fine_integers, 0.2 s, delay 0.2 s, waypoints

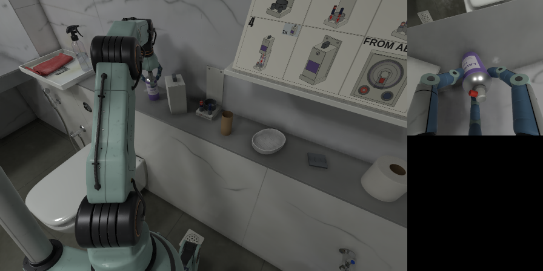R 621 194 100, 18 11 -98, 86 47 21, 47, tips 0 -31 146, 29 17 146, -26 15 146. Base. Camera -200 -249 642, 69 16 -71, 23 -97 0
62119,19413,10006,15468,26050,2825,4654,0,-3066,14614,2874,1726,14614,-2565,1480,14602,0,0,0

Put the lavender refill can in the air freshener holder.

55209,17090,15822,17601,24786,2738,3182,0,-952,13784,186,68,13323,-103,91,13336,-39,-86,0
